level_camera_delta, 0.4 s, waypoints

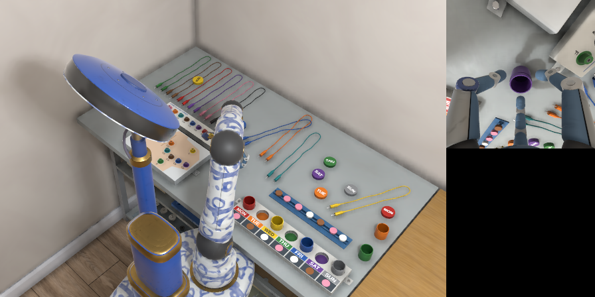R 47 1442 1297, 0 100 -1, 67 1 74, 58, tips 0 -36 146, 32 19 146, -33 19 147. Base. Camera 1487, 1 73 69, 100 -2 0

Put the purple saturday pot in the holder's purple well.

R501508500500501500467t500510500i490494499m511494499 B500500500
